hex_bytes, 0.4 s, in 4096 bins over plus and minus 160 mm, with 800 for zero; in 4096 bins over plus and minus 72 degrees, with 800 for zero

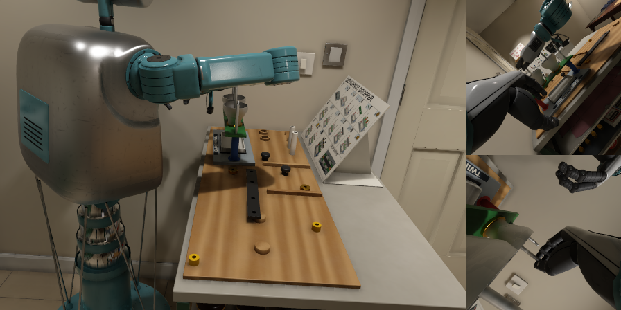R 22 295 1282, 85 10 52, -52 2 85, 3, tips 15 37 124, 21 56 125, 4 56 125. L -181 390 1314, 41 91 -11, -88 42 23, 54, tips 15 -12 125, 21 -81 126, 4 -82 125. Base. Camera 532, 3 41 91, 100 -7 0

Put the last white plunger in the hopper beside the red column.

81B803804800800800FE97F37738298078598207FD82E8148008008008008008006EE800800800800800800800800800800800800
